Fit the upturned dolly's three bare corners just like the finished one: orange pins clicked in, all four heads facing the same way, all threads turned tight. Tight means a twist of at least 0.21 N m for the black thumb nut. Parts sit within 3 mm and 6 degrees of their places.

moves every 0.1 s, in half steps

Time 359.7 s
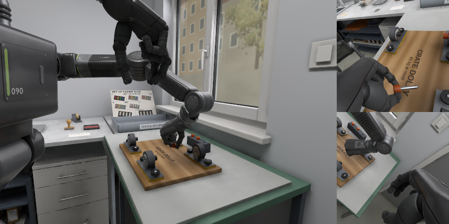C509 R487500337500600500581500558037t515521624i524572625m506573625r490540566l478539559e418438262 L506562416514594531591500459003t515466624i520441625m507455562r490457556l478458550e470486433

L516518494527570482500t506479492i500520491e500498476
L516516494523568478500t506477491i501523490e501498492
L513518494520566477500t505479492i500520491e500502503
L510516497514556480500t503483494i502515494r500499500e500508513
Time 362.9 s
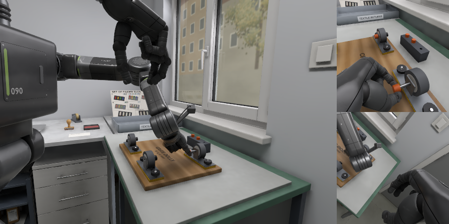C509 R486500337500600500581500558037t515521624i524572625m506573625r490540566l478539559e418438262 L519568417557580520532501405003t517465624i516440625m507455562r490456556l478458551e470490439

L503498500
hold
L501498502499502498500
hold
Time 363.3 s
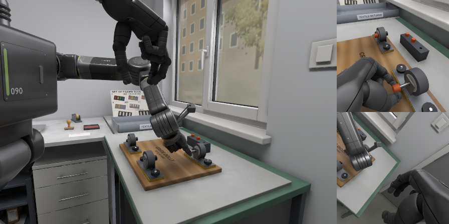C509 R486500337500600500581500558037t515521624i524572625m506573625r490540566l478539559e418438262 L519568416557580520532501405003t517465624i516440625m507455562r490456556l478458551e470490439

hold
Lt500479492i504523490
L501496502t500495499i501506499
Lt500501500i499500500
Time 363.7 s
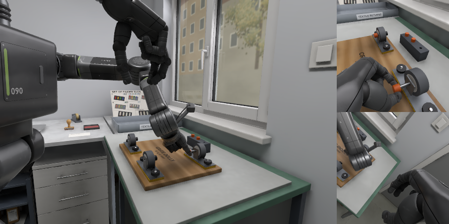C509 R486500337500600500581500558037t515521624i524572625m506573625r490540566l478539559e418438262 L519568417557580519531500405004t517466624i517440625m507454562r490456556l478458551e470490440

Lt500501500i499499500
Lt500501499i500499499
Lt500502499i500498499
Lt500507500i500493500m500500502r500501502l500501501
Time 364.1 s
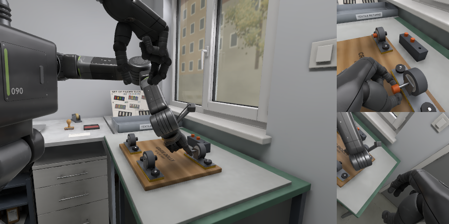C509 R487500337500600500581500558037t515521624i524572625m506573625r490540566l478539559e418438262 L519568416558579519531500405008t516468624i516437625m507454562r490456556l478458551e470490440

Lt500514500i500486500m500503504r500502506l501503503
Lt499517501i500484500m500503508r500501504l500502505
L496496501t499518501i500483500m500502508r500503504l500501503
L492482499t499517500i499483500m499500506r500502504l500500502
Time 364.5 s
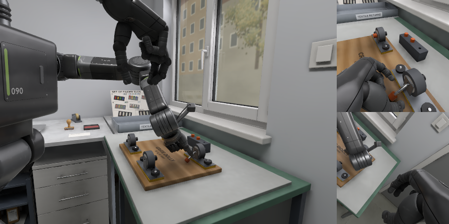C509 R487500337500600500581500558037t515521624i524572625m506573625r490540566l478539559e418438262 L519568417558579519531500405032t515486624i515420625m507458570r490459561l478461555e470490440

L486466496500496500500t500517500i500483500m499499504r500501505l501500502
L480456496498482501500t500518499i500483499
L478456496498464504500t500514499i500488499l500500502
L476466497495446507500l500500502
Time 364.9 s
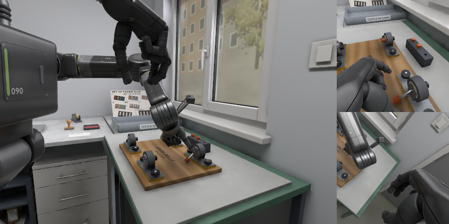C509 R486500337500600500581500558037t515521624i524572625m506573625r490540566l478539559e418438262 L516560416554580526543500410065t515507624i515398625m506457574r490460566l479461557e470487439

L475478498494432508500e502516469
L473486502494426508500t500501500l500500502e503512463
L473488502492424507500e501504467
L471488504491426505500e501508480
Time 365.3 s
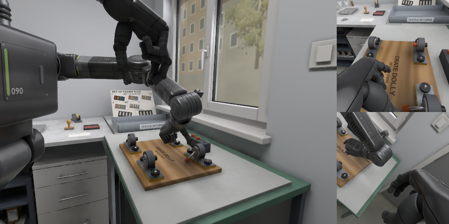C509 R487500337500600500581500558037t515521624i524572625m506573625r490540566l478539559e418438262 L510557416531584544581500442070t515511623i515396624m506457574r490460566l478461560e470489433

L473488505490426503500e501504492
L472490508490426503500e498504507
L472490508490426501500e500502521
L471490509490426501500e497502539
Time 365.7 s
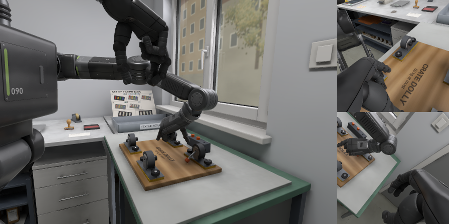C509 R487500337500600500581500558037t515521624i524572625m506573625r490540566l478539559e418438262 L503555417504588547600500492069t515511624i515396624m506457574r490460566l478461560e470490434

L471490509489426499500
L472490511489424496500
L472490511490426495500
L474488512490432495500e481494591
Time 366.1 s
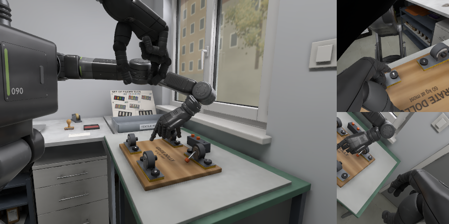C509 R487500337500600500581500558037t515521624i524572625m506573625r490540566l478539559e418438262 L497553419483591537589499545069t515511624i515396624m506457574r490460566l478461560e468490449

L479490513492438497500e475488582
L495492515493440495500e475494572
L510494518495440494500e472508566
L520498517493436492500e468508564
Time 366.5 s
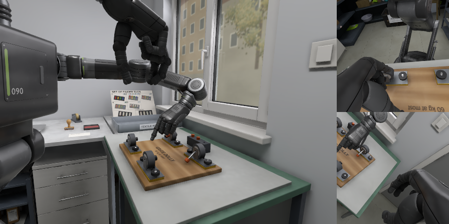C509 R486500337500600500581500558037t515521624i524572625m506573625r490540566l478539559e418438262 L495552421473594523562499579069t515511624i515396624m506457574r490460566l478461560e463489465

L527498516495430491500
L530498514497426490500
L529500506497426490500
L530500504498424489500e456490562
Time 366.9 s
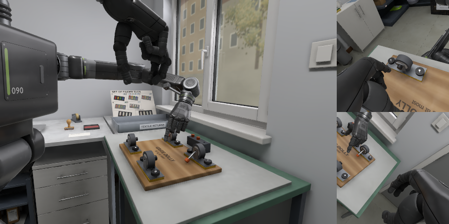C509 R487500337500600500581500558037t515521624i524572625m506573625r490540566l478539559e418438262 L502552423472596505514499599069t515511624i515396624m506457574r490460566l478461560e456490478

L528500502500426487500e456482556
L528500502501426489500e458482549
L530502501502426490500e465482538
L530502501504426489500e469468529
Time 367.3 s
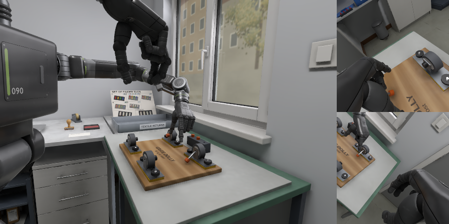C509 R486500337500600500581500558037t515521624i524572625m506573625r490540566l478539559e418438262 L508553422480598493462499592069t515511624i515396624m506457574r490460566l478461560e448486488

L528502499505426490500
L526498496506432492500
L523500496505438493500
L521498497505446493500e514424467
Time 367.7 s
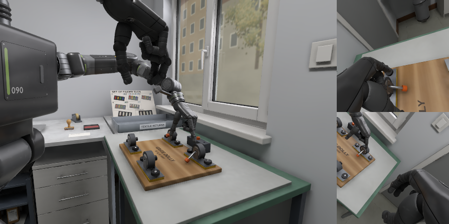C509 R487500337500600500581500558037t515521624i524572625m506573625r490540566l478539559e418438262 L515554422490599489423500563069t515511624i515396624m506457574r490460566l478461560e446476489

L517500498505452496500e520422453
L516498500506456498500e520444456
L514500498506456498500e515480474
L521498497506448498500e515518490
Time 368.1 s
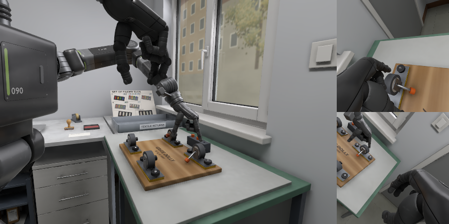C509 R487500337500600500581500558037t515521624i524572625m506573625r490540566l478539559e418438262 L518554422496600491406500535069t515511624i515396624m506457574r490460566l478461560e449465481

L527502498507436496500e522550495
Re498496501 L533498498510426497500e529558485
L531502499509426498500e538542462
L527508498508430501500e542524445
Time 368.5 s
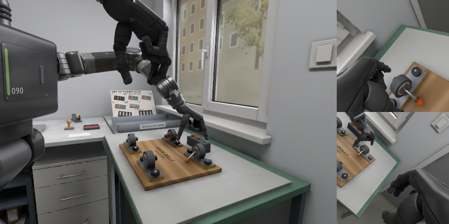C509 R487500337500600500581500558037t515521624i524572625m506573625r490540566l478539559e418438263 L525555422501600496401500487069t515511624i515396624m506457574r490460566l478461560e455474477

L519512497508440501500
L509524498506458500500
L502536499503478500500
L498542501
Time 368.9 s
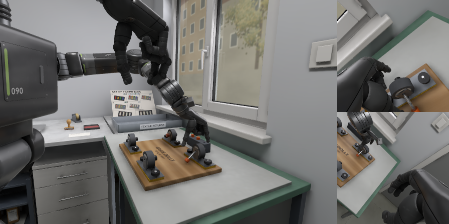C509 R487500337500600500581500558037t515521624i524572625m506573625r490540566l478539559e418438263 L528560421501600500410501457069t515511624i515396624m506457574r490460566l478461560e461478468

L498540501
L498526501500500500500
L498512501
hold
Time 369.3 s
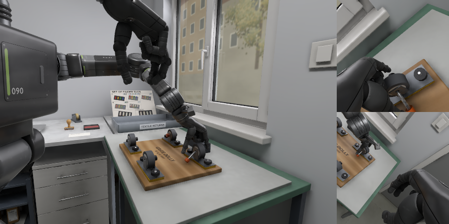C509 R487500337500600500581500558037t515521624i524572625m506573625r490540566l478539559e418438263 L528566421500600500410501456069t515511624i515396624m506457574r490460566l478461560e462482467

hold
L497480500t500499500i500501500e497484503
L497462500500502500500t500494501i500506501e495474504
L498452501505512503500t500488501i500511501e492468507
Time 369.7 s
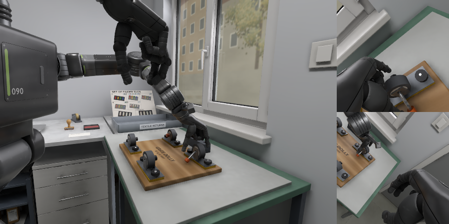C509 R487500337500600500581500558037t515521624i524572625m506573625r490540566l478539559e418438263 L528563421501600501410501457066t515508624i515399625m506457574r490460566l478461560e462479467

L497454500512524505500t500487500i500514500e493466504
L493462495522542507500t500489500i500512500
L488472489531556508500t500490500i500511500
L483480486536564506500t500487500i500513500
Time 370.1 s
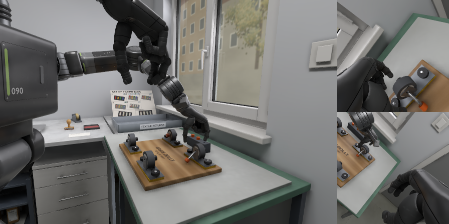C509 R487500337500600500581500558037t515521624i524572625m506573625r490540566l478539559e418438263 L527555421498599516401501483043t515494625i515415625m506457574r490460566l478461560e460473467

L477486486537564503500t500488500i500512500e495490504
L473492487537564497500t500490500i500511500e495496510
L470498486536564493500t500491500i500505500m500500501e492506515
L470504486533562490500t500501500i500501500e491514521
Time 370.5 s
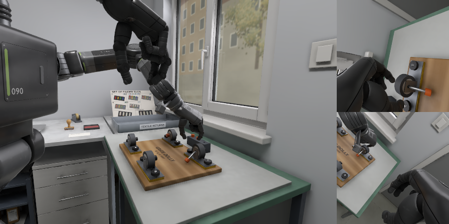C509 R487500337500600500581500558037t515521624i524572625m506573625r490540566l478539559e418438263 L522553418513591540405501530023t515480625i515428625m506457574r490460566l478461560e459472469

L471512488531560487500t501493498i501510498m500500499r500500499l501500499e489530530
L477518491530562482500t500499500i500503500m500499500r500500501l501500500e486536536
L480524496527562479500t500492499i500506499r499500500l500500499e480542544
L483526499524562476500t501481495i502516495m500500498r500500498l500500498e474546549
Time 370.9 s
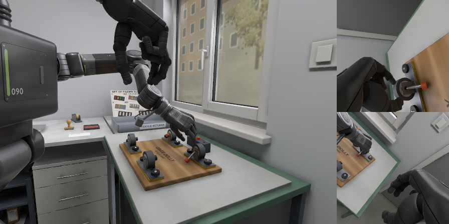C509 R487500337500600500581500558037t515521624i524572625m506573625r490540566l478539559e418438263 L519556416543578546427500568017t515476624i516432625m506456574r490460566l479461559e457478476

L483526502522560473500t500498500i500502500m500500501r500501500l500500501
L486522502517548477500t500505501i499493501r500500501l500500501e471540543
L491512502510534484500t499511503i498488503e473538533
L496506501503518492500e483526520
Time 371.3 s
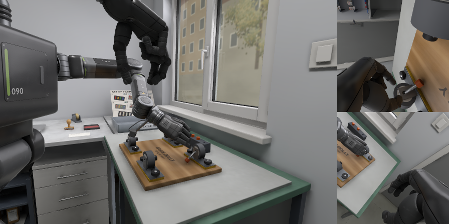C509 R487500337500600500581500558037t515521624i524572625m506573625r490540566l478539559e418438263 L517561416568564535455499589015t515474624i515432625m506456574r490460566l478461560e451487484

hold
hold
L499498498500500500500
hold
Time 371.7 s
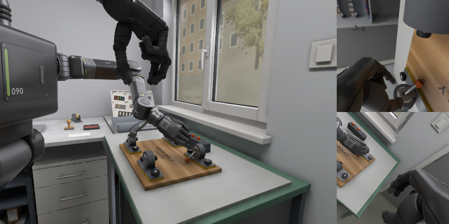C509 R487500337500600500581500558037t515521624i524572625m506573625r490540566l478539559e418438263 L517561416570563533457500590018t515476625i515430625m506456575r490460566l478461560e450488485

hold
L500520500
L502540499500500497500
L500552500
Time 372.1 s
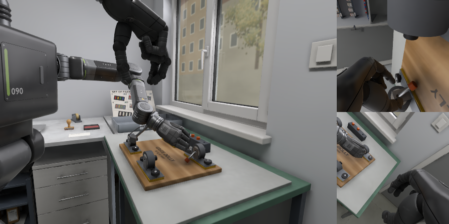C509 R487500337500600500581500558037t515521624i524572625m506573625r490540566l478539559e418438263 L518567416571562534457500590018t515476625i515430625m506456575r490460566l478461560e451492484

L500550500
L500546500
L499536498e505522490
L497520500
